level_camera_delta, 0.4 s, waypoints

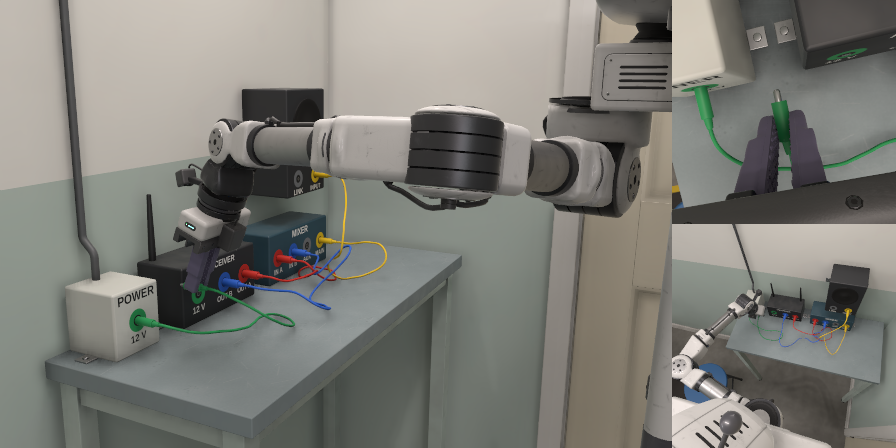R -207 303 965, -32 93 16, 46 0 89, 11. Base. Camera 398, 0 22 98, 100 0 0

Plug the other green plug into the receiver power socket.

R519530551500501500490 B500500500
